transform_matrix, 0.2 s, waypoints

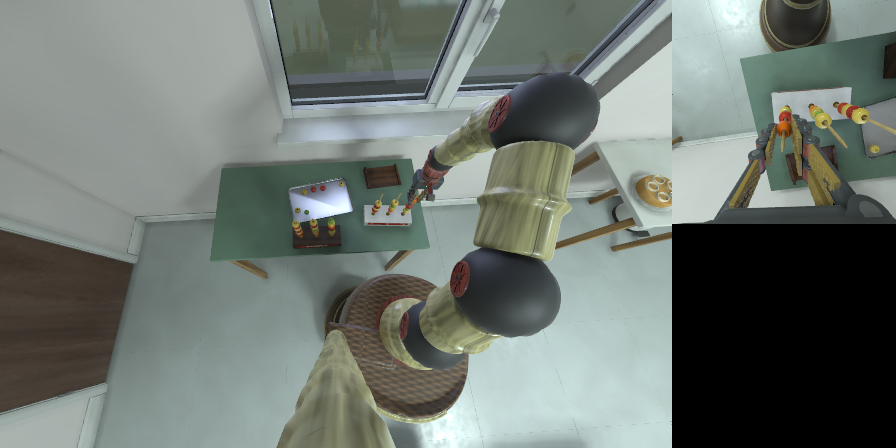R 533 -35 202, 0 0 -100, -13 99 0, 23. Base. Camera 34 201 1083, 35 7 -93, 18 -98 0
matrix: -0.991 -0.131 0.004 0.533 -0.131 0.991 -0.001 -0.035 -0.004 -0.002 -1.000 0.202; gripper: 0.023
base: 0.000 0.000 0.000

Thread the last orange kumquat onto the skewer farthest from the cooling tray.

matrix: -0.991 -0.131 0.009 0.533 -0.131 0.991 -0.001 -0.035 -0.009 -0.002 -1.000 0.184; gripper: 0.020
